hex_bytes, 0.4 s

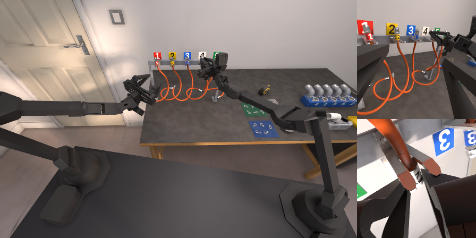R 126 374 739, -42 -21 88, -90 -1 -43, 14. L -102 368 542, 58 -4 81, 81 9 -58, 66. Camera 1504, 0 75 66, 100 0 0

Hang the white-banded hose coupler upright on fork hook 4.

7F28357C3676764800DDA80680D7F780080080001A
